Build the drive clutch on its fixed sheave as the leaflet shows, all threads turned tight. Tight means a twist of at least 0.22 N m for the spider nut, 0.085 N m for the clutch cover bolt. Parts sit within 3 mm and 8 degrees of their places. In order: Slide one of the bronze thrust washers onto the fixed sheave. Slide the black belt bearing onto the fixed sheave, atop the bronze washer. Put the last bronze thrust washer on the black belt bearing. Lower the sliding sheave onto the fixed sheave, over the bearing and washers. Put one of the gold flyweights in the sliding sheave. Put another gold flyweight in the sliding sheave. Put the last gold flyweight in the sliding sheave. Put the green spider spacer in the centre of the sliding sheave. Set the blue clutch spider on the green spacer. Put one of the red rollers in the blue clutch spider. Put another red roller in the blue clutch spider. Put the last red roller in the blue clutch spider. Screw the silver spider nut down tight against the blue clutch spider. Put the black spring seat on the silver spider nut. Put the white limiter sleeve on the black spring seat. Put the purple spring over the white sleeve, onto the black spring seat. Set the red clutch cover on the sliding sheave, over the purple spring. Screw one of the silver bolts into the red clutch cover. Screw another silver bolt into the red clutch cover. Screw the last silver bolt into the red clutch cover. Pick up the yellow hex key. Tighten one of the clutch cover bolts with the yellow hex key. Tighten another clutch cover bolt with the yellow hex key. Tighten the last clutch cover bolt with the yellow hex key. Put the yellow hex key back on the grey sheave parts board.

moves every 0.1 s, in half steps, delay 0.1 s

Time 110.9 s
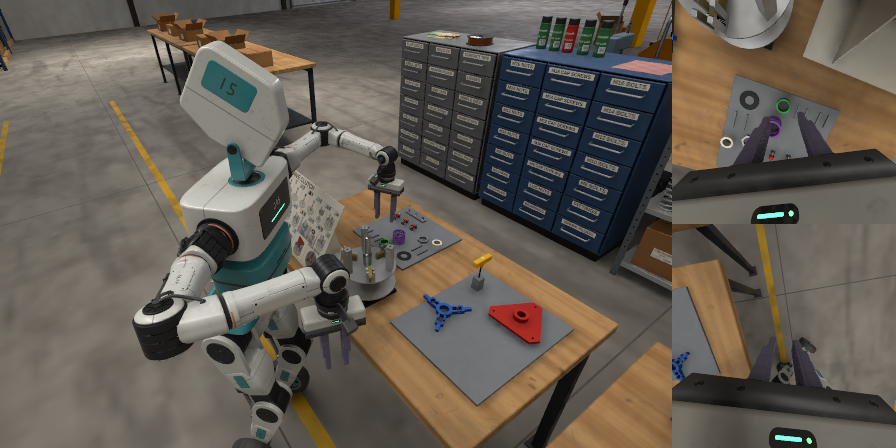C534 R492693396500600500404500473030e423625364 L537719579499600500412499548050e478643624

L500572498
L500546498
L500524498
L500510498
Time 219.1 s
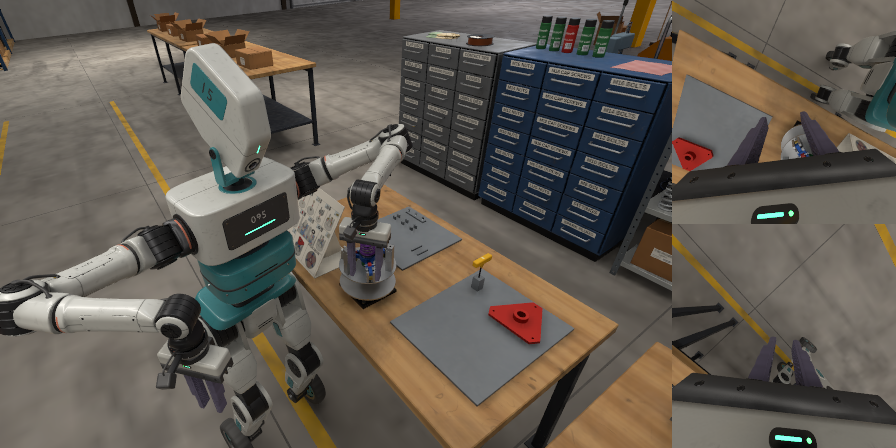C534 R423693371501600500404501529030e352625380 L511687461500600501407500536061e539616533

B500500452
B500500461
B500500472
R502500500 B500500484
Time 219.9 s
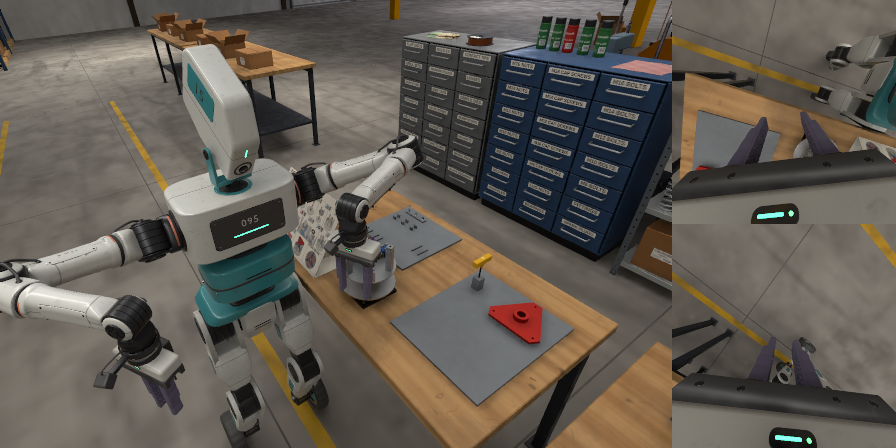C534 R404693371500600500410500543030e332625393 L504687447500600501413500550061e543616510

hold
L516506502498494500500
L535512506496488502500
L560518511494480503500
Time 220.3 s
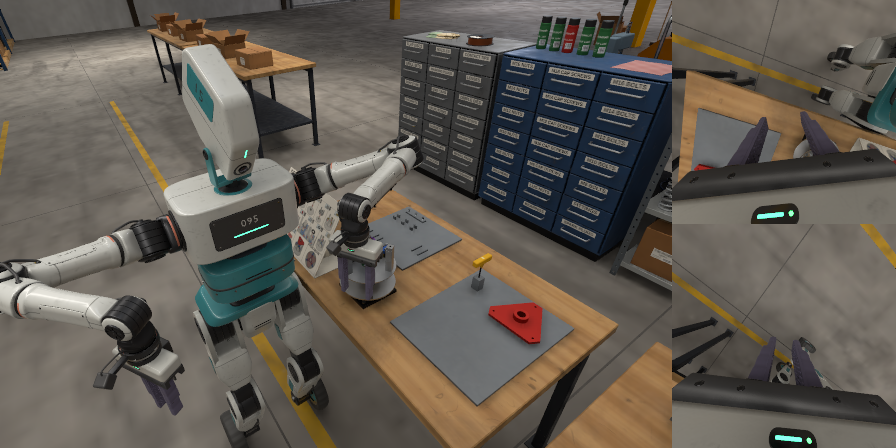C534 R404693371500600500410500543030e332625393 L506688447500600500412500547061e543616512

L582524514492472503500
L597530517492466503500
L607534519490462503497
L613536519490462501500e504536570
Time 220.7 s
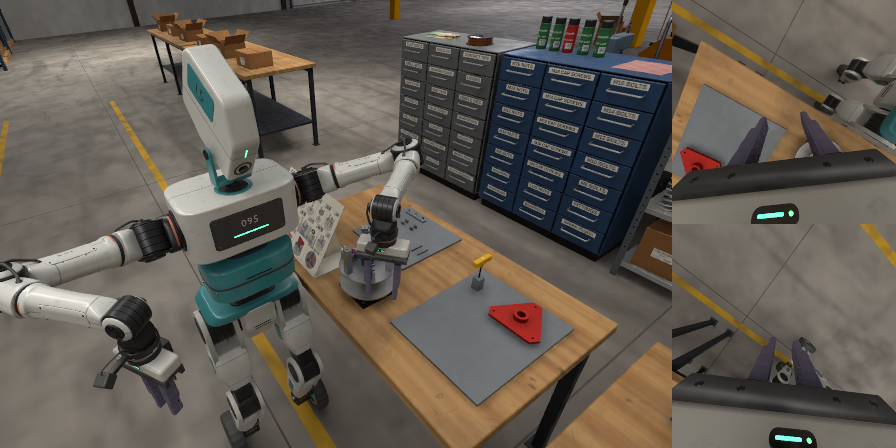C534 R404693371500600500410500543030e332625393 L525694450498600494404499526061e547624525

L613536519490462499500e499530561
L613534519490462499500e496528555
L613534519490460499500
L615534519490460497500
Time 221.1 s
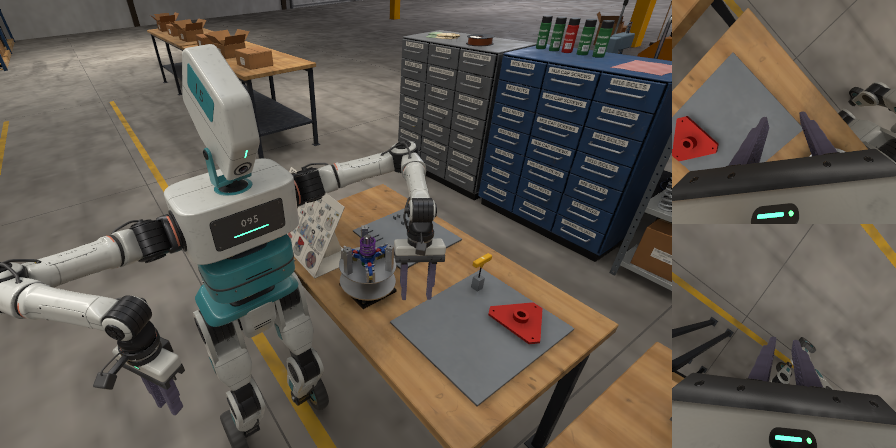C534 R404693371500600500410500543030e332625393 L550702455499599485400499497058e547632539

L615534519489462495500
L615532519489462495500
L615532519489462495500
L615534519489460493500
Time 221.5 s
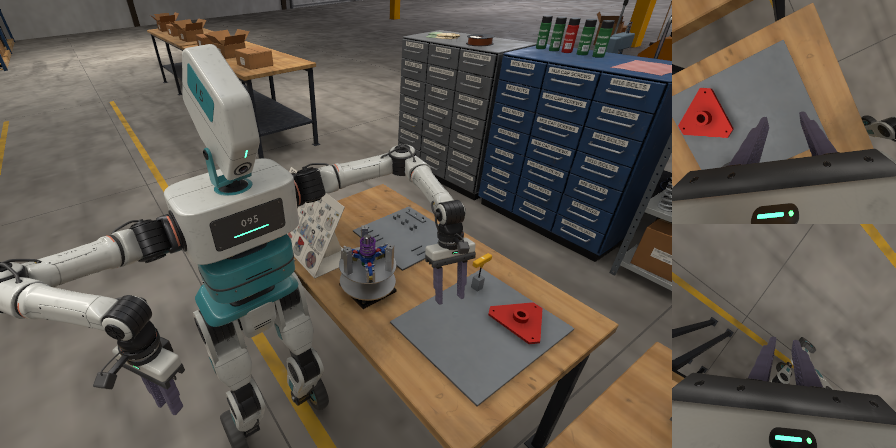C534 R404693371500600500410500543030e332625393 L576709460506597479405499468058e547637544

L617534520489460493500e503506492
L617532520489462491500e504502485
L617530518491462491497
L617534518491460491497
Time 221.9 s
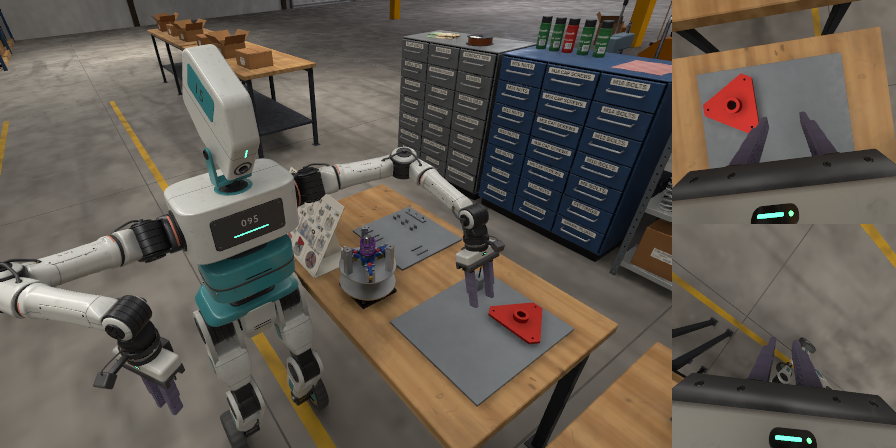C534 R404693371500600500410500543030e332625393 L602717465518595475419500441058e547639543

L617534516491462491500
L615536519493462489500
L607538518495464489500
L586540512495472491500
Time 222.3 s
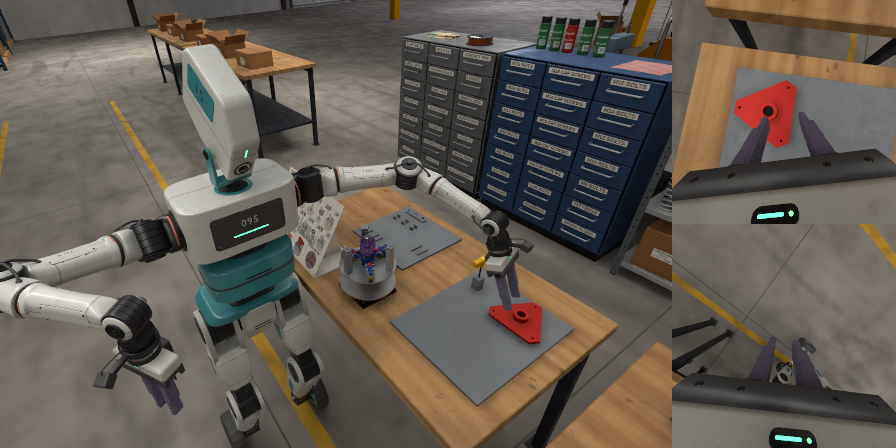C534 R404693371500600500410500543030e332625393 L627725470530592477440500420055e549643532

L561540505495480493500
L532532500
L509520495500496498500
L501510494
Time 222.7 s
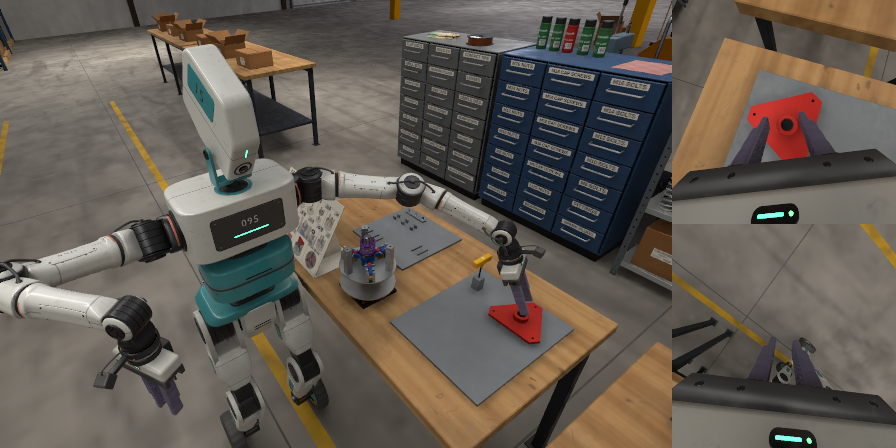C534 R404693371500600500410500543030e332625393 L638733472536591479450500413055e550651520

L500504496
hold
hold
hold
L498512498500502498500
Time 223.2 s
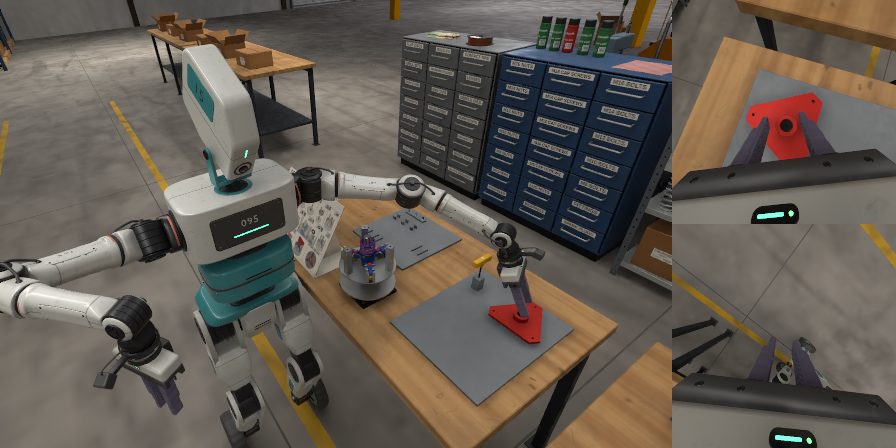C534 R404693371500600500410500543030e332625393 L638734472536591479451500413055e549651519

L496524497
L496534498500502500500
L498538496
L500528498
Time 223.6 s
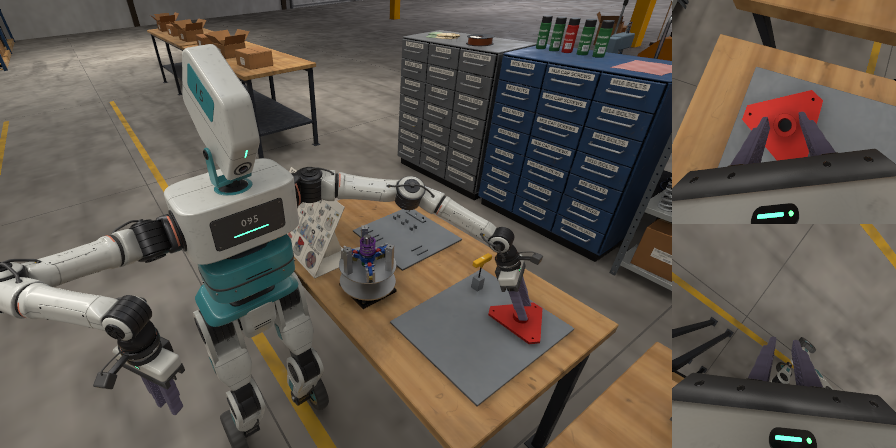C534 R404693371500600500410500543030e332625393 L637738471537591479449500414055e549654518

L500516500498500500477
hold
L500502502
hold
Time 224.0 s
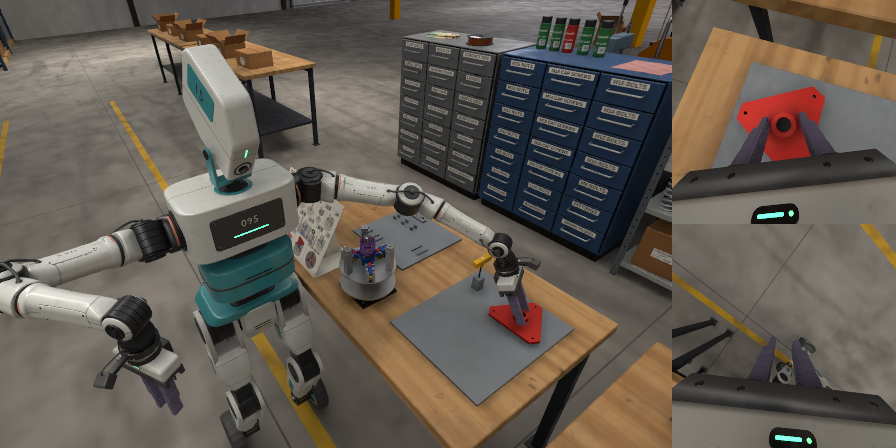C534 R404693371500600500410500543030e332625393 L637743471537590478449499414054e549657517

hold
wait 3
L500488498
L500470498
L502442500
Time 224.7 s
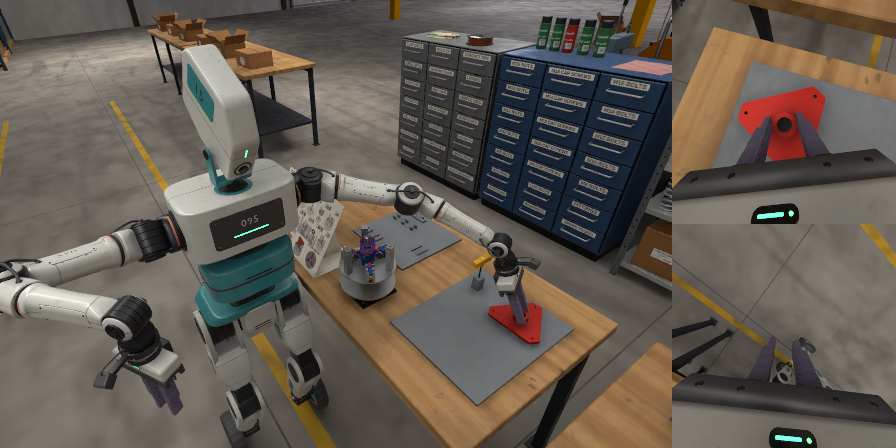C534 R404693371500600500410500543030e332625393 L637742471536591478449500414045e549656517

L500420500
L500404500
L498396500
L500396500e498448520
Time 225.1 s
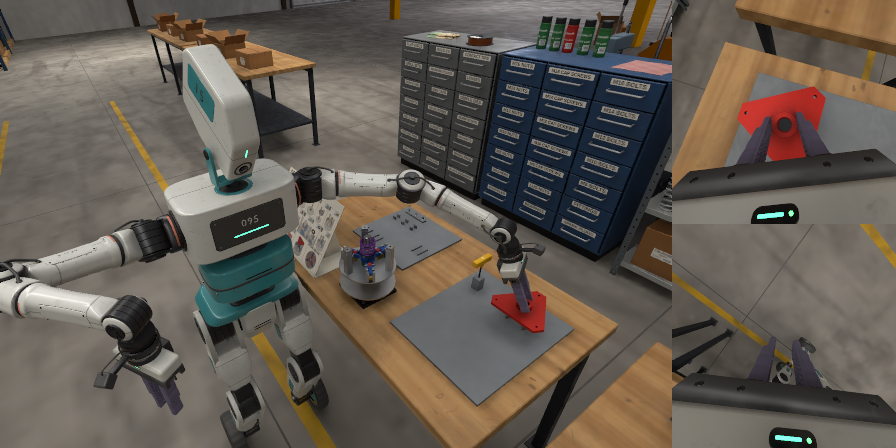C534 R404693371500600500410500543030e332625393 L637727471537591478449500414045e550647523

L500402498
L500420498
L500440500
L500460500
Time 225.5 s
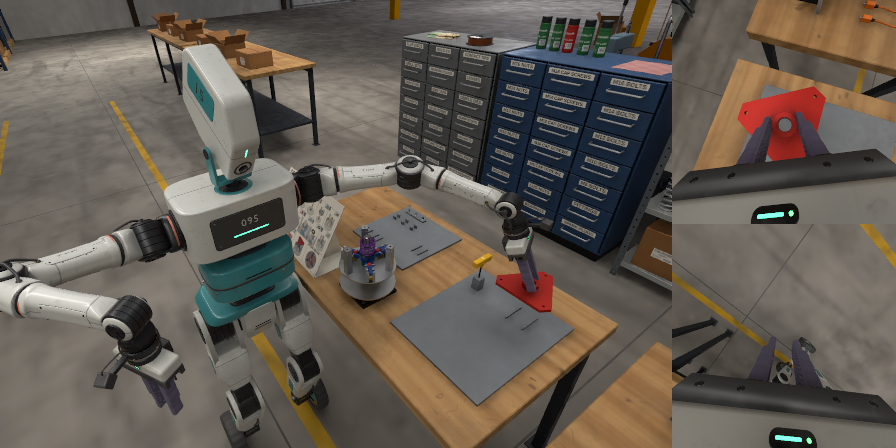C534 R404693371500600500410500543030e332624393 L637707471536591478449500414045e550638526

L500476500
hold
hold
L498496498
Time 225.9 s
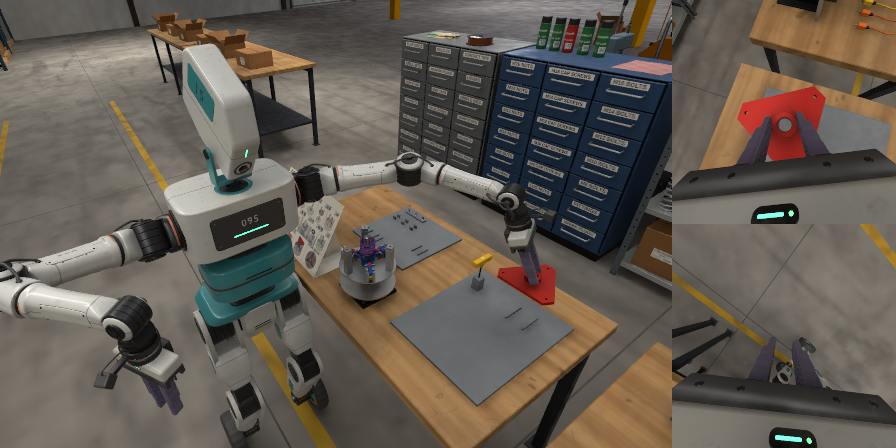C534 R404693371500600500410500543030e332625393 L638701471536590478449499414045e549636526

hold
B499500500
B492500500
B478500500
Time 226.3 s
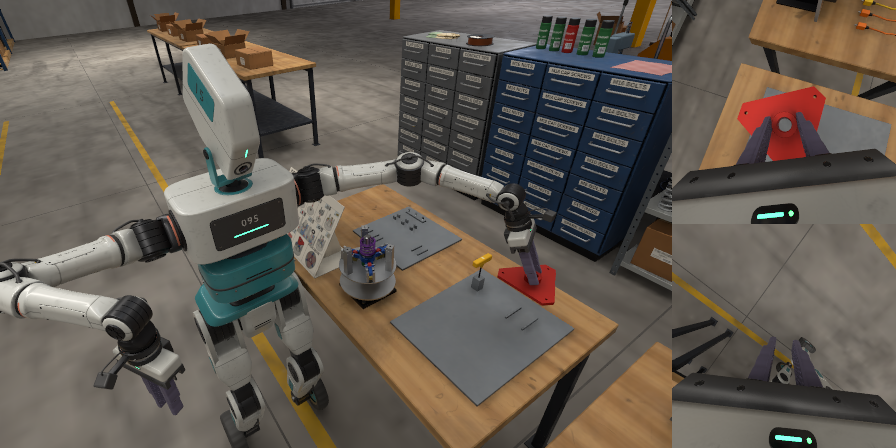C534 R404693371500600500410500543030e332625393 L637701471536590478449500414045e549636526

B462500500
L497490506500500498500 B451500500
B446500500
L498496500 B446500500
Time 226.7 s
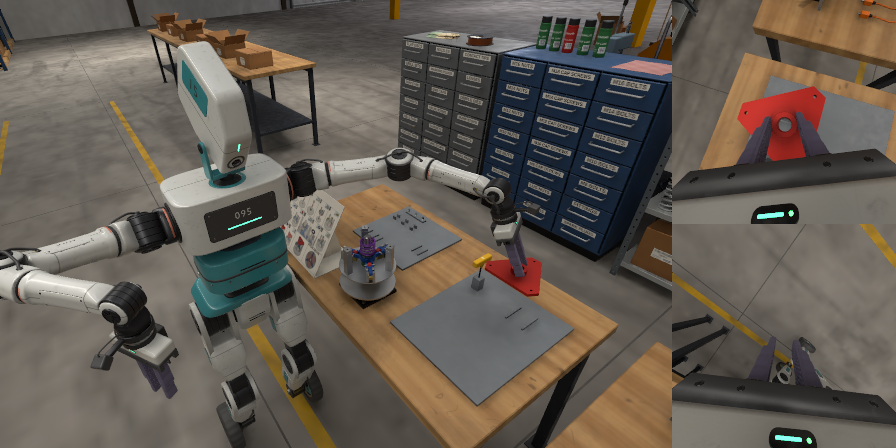C534 R395693383499600500410499543030e324624405 L629701483537591478449500414045e541636538

B451500500
B461500500
B474500500
hold
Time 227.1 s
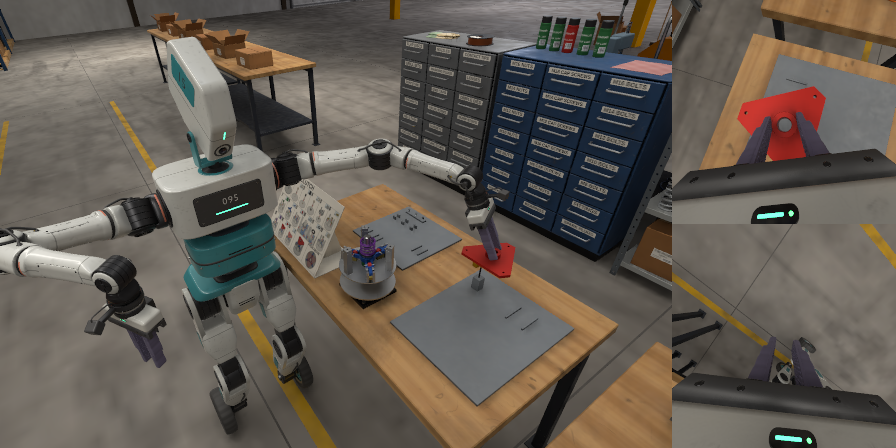C534 R383692402500600500410500543030e311625423 L617701502537590478449500414045e529636557

hold
hold
hold
hold
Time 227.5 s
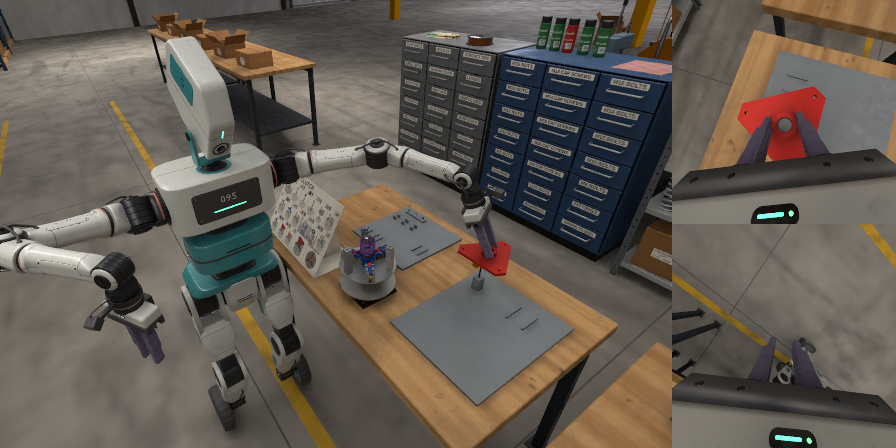C534 R382693403500600500410500543030e310625425 L616702503537591478449500414045e527636558

hold
hold
hold
hold
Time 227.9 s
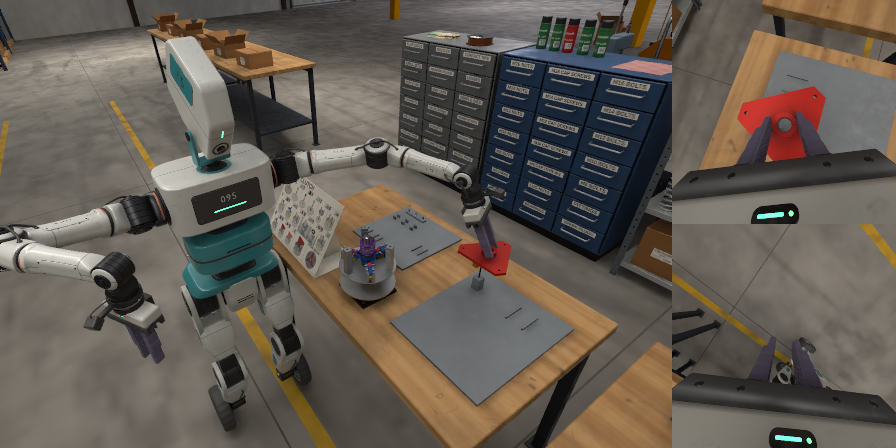C534 R382693403500600500410500543030e310625425 L616702503537590478449500414045e528636558

B503500505
B511500519
L500498502 B521501537
R504500498 L502500504 B528501549
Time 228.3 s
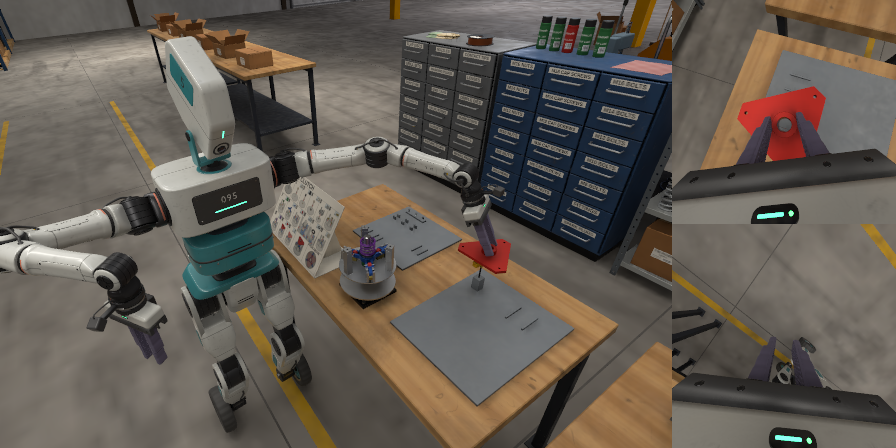C534 R386693402500600500409500541030e313625421 L617701507538590479451500413045e528636560

R504500500 B529501550
B524501541
B515501525
hold
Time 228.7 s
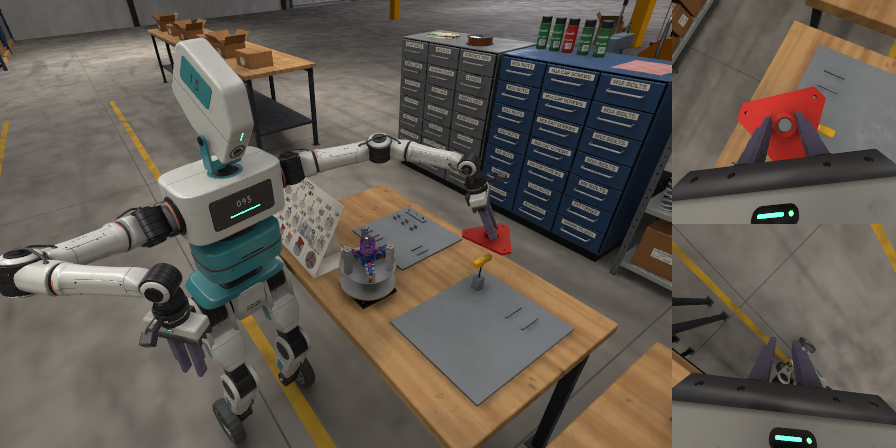C534 R413693392499600500404499528030e338624402 L626702530540591485464500407045e530636570

R494500501 L496492497
hold
hold
hold
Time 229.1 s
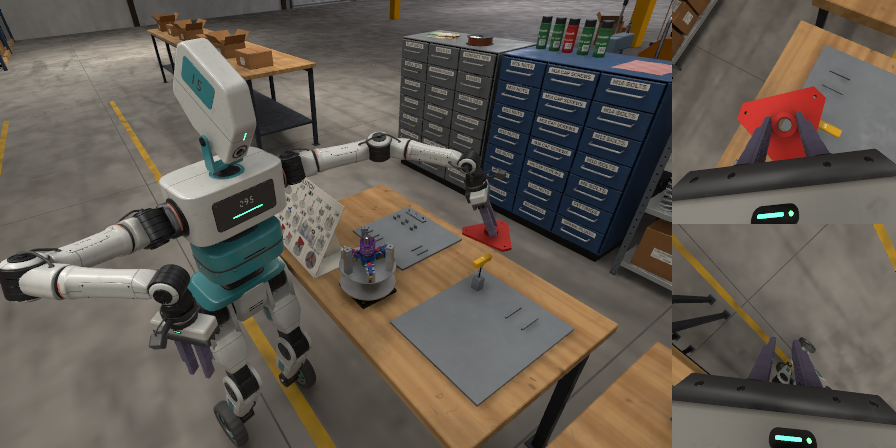C534 R414693392500600500404500526030e340625400 L626701532540590485466500406045e530636571

hold
hold
L500496500
hold
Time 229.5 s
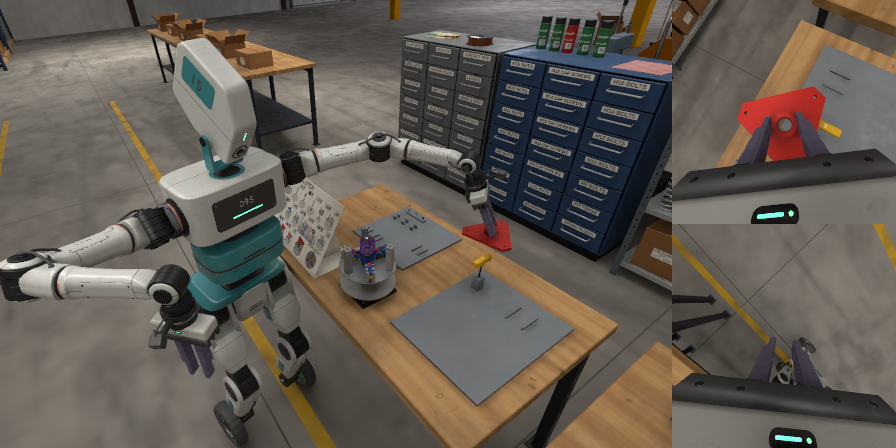C534 R415693392500600500404500526030e340625400 L627701532540590485466500406045e530636571

hold
L494480501
L484464498500504500500
L457456493500514500500
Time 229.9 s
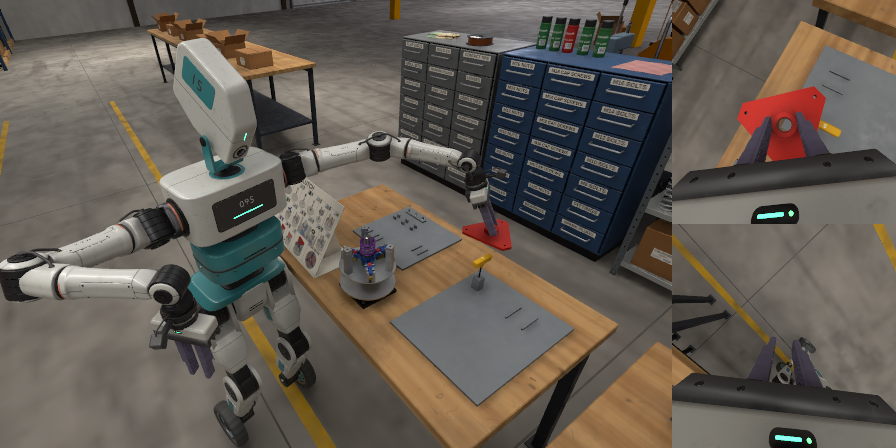C534 R415693392500600500404500526030e340625400 L626699532540590485465500406045e530636571

L426458489500524500500
L400466488498532500500
L385474483498538500500
L381478482500540502500
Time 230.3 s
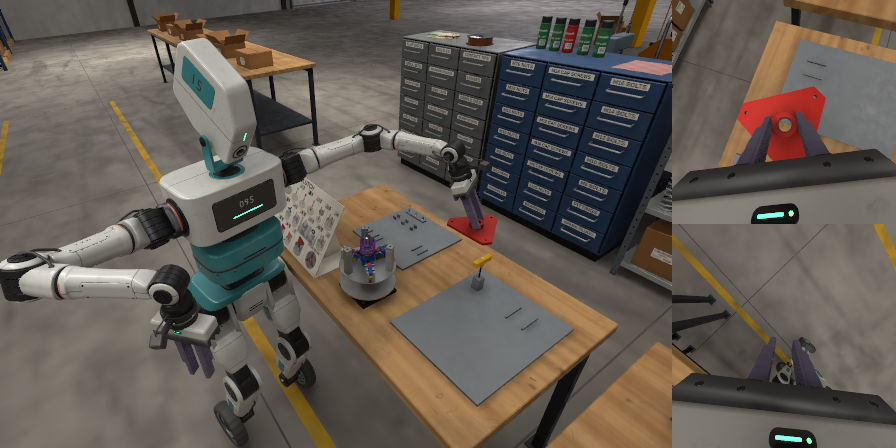C534 R415693392500600500404500526030e340625400 L609692530537590478448501415045e524634587

L379480480500540502500
L377482480498540502500
L377482482498540502500
L377482482500540502500
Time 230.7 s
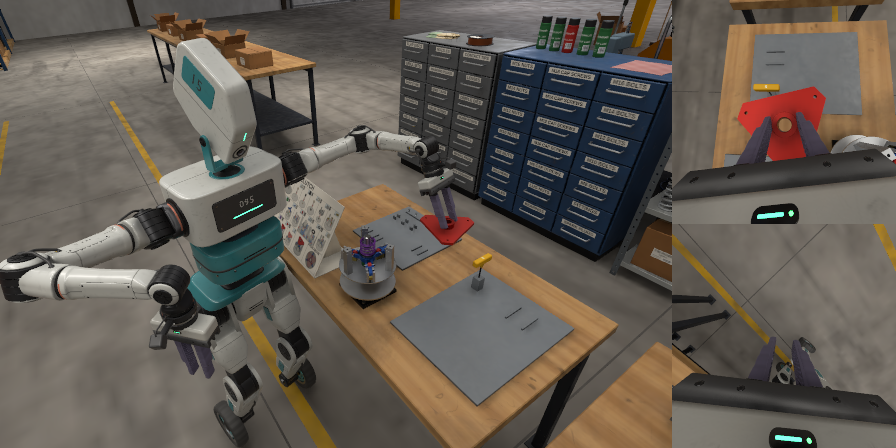C534 R415693392500600500404500526030e340625400 L582688526529590468425500434045e516641602

L377482482500540502500
L377482482500540502500
L375482485500540502500e476524521
L375482485500540502500e480526518
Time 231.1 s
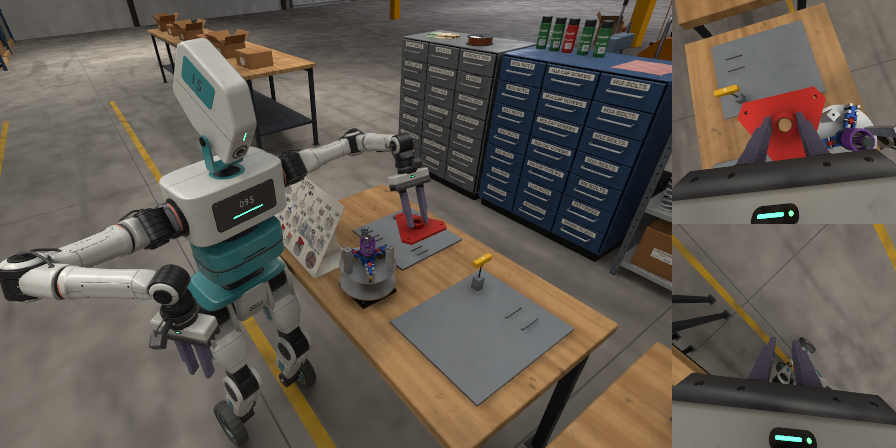C534 R415693392500600500404500526030e340625400 L556685522518590461409501459045e509647609

L377482484498540502500e484520514
L379486484500540502500e489512509
L383492486500538502500e494512503
L404504489500532502500
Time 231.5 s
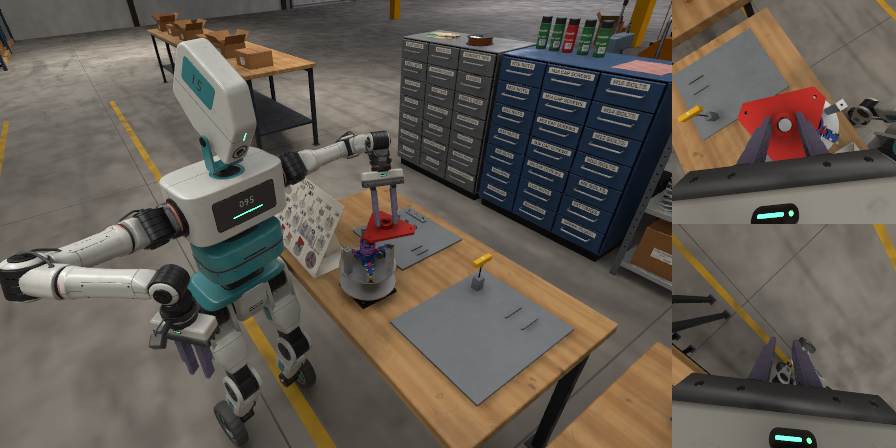C534 R415693392500600500404500526030e340625400 L529682518506590458401501488045e505652612

L429514492500524502500
L459518497500514504500
L486514500
L498508500
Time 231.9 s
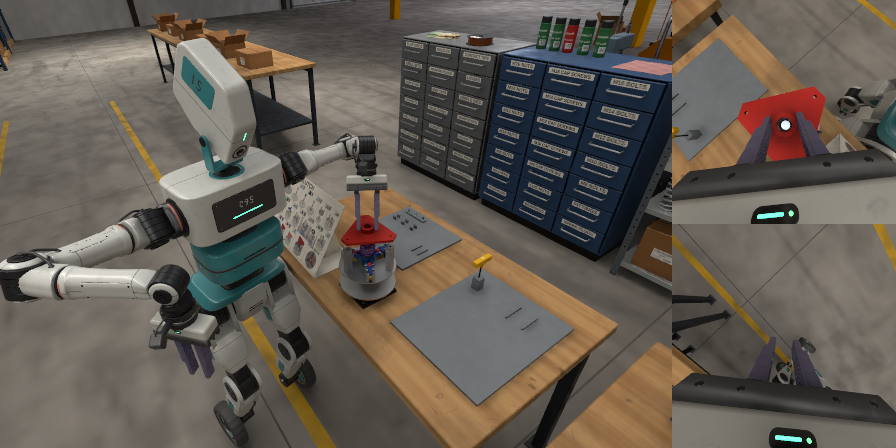C534 R415693392500600500404500526030e340625400 L517685517499591458400500502045e504654613

hold
hold
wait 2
L500504500498502498500
L500512500
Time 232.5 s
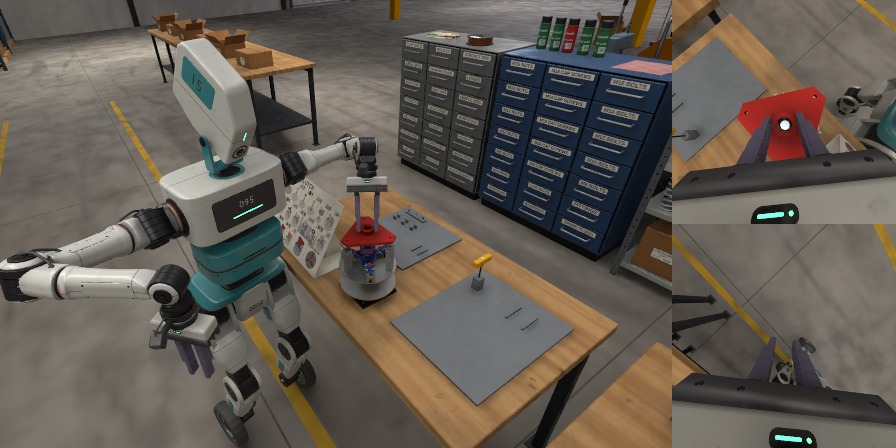C534 R415693392500600500404500526030e340625400 L517686517498591458400499502045e504654614

L498520502
L498522502
L500518500
L500514500500500500510
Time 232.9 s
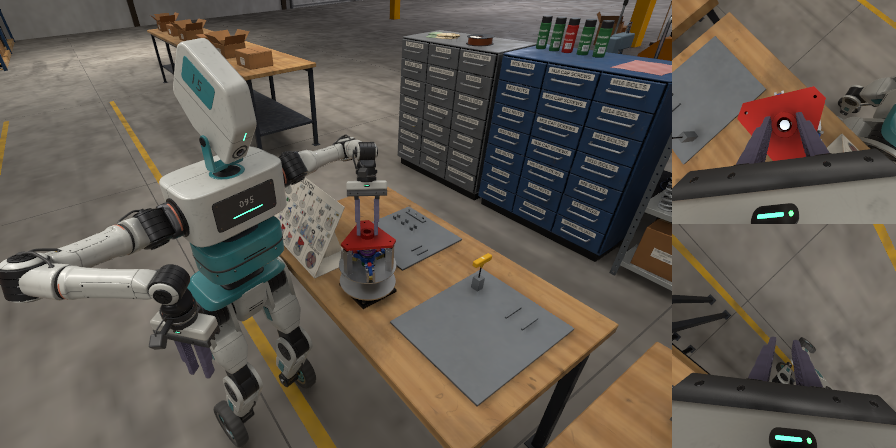C534 R415693392500600500404500526030e340625400 L517691517499590457400500503045e501655615

L500508500500500500507
hold
hold
hold
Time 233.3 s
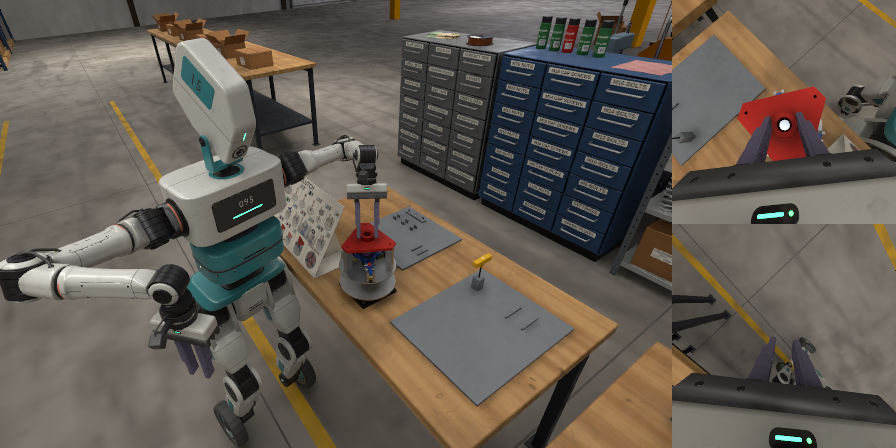C534 R415693392500600500404500526030e340625400 L517692517499590457400500503045e501656615

hold
hold
hold
L500482500
L503464506500498500497
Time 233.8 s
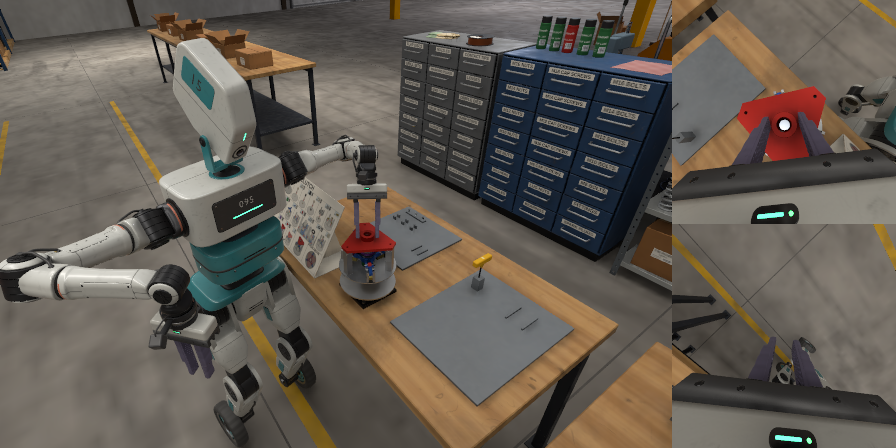C534 R415693392500600500404500526030e340625400 L517692517498590457400500503052e501656615

L520458532504488500500
L538464562508476501500e485522510
L551490587510466501500e468536516
L558518602512460501493e452540522
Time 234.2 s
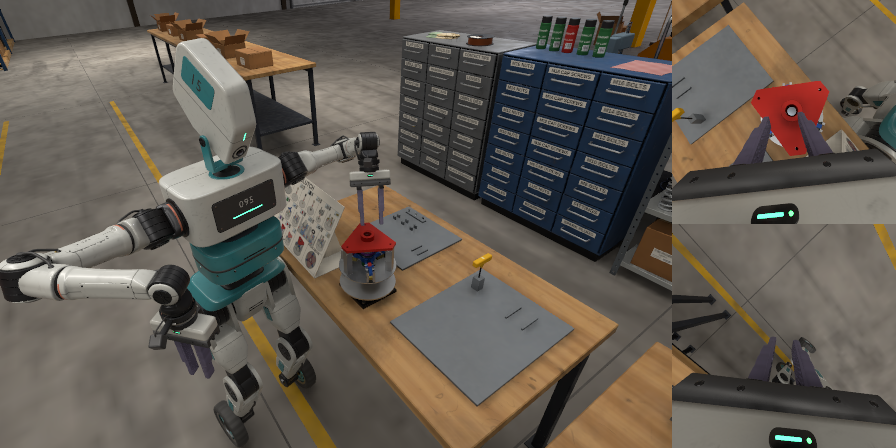C534 R415693392500600500404500526030e340625400 L522684526504591460400500491049e500657616

L561536610512458503500e445530525
L561542610513458505497e445512527
L559544610515458504500e447492528
L559544610515460504496e456486523
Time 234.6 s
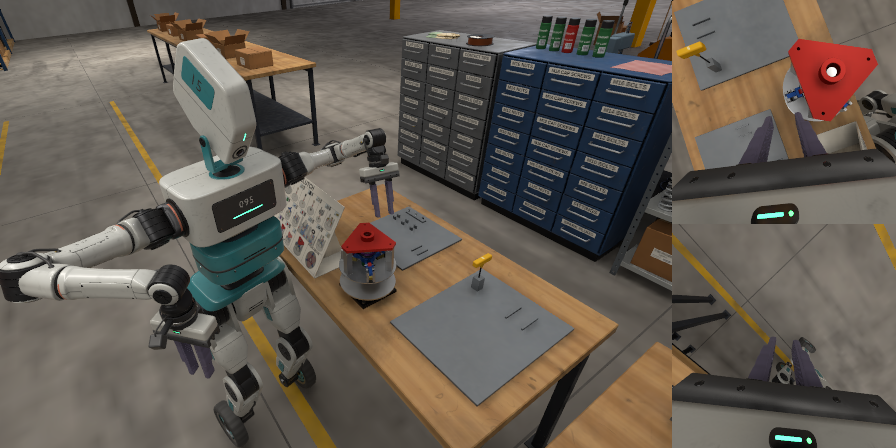C534 R415693392500600500404500526030e340625400 L535692550512595470408499460041e488664621

L561544610513460505500e466494516
L561542610511458507497e481496508
L557542608511458507500e489494505
L557544608511458507497e496496502
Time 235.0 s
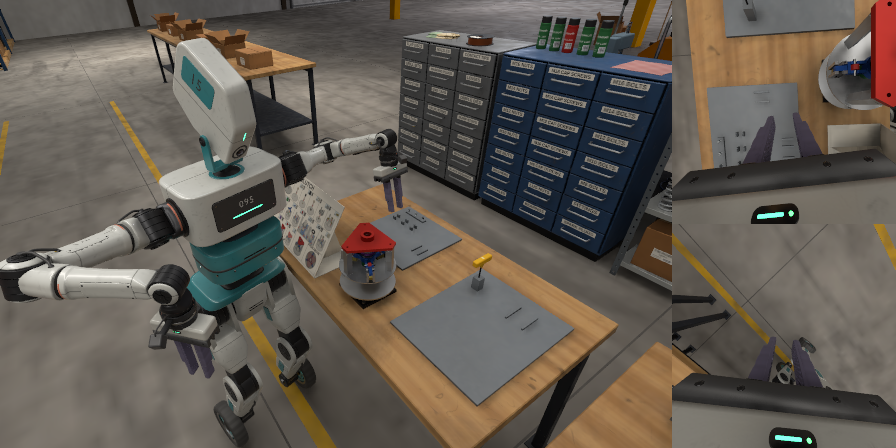C534 R415693392500600500404500526030e340625400 L548701573514597482425498434034e481662625

L557544610511458507500e508490499
L557544608511458509497e514486498
L555542608509458509500e525486493
L557542608507458509497e535486488
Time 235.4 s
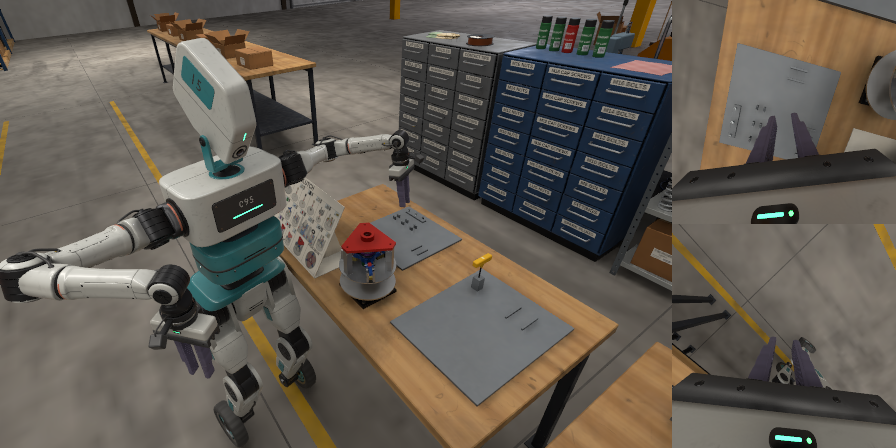C534 R415693392500600500404500526030e340625400 L560710597511599492449499414028e482660625

L557544608507458509500e544482483
L555546604507460509497e553480476
L547550591507464507500
L541554578505470507500
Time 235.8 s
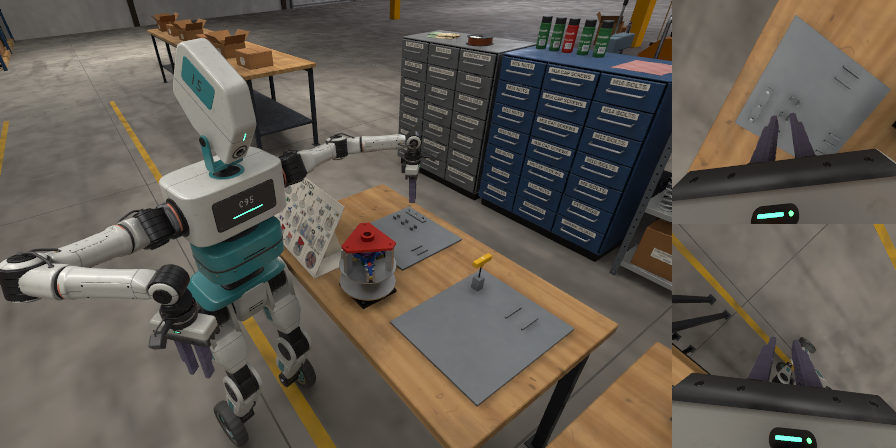C534 R415693392500600500404500526030e340625400 L572720619504600497477498403022e493656621

L532558563505476505500
L523564544504484502500
L513556527504492500500
L508534515
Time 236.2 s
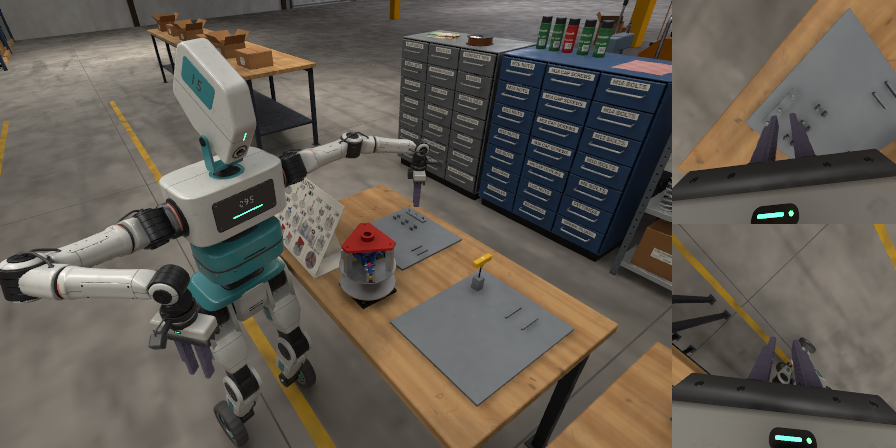C534 R415693392500600500404500526030e340625400 L577733631499600499493499400022e506651612

L505516507
hold
L502502502
L500502500500498500500
